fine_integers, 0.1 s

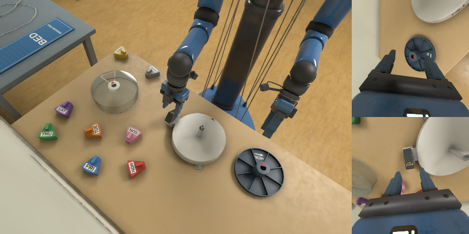R 486 -238 924, 10 -4 -99, 33 94 -1, 48. L 486 120 975, 65 -16 -74, -73 10 -67, 76. Base. Camera 966 -112 1677, -51 -11 -85, -32 95 7
48564,-23820,92443,5075,29942,-348,4755,48559,11990,97508,-16764,19744,-8106,7600,0,0,0

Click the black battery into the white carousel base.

48962,-23966,92818,5493,31636,31,4975,47667,11718,98650,-17480,17799,-10143,7600,-6,-3,0
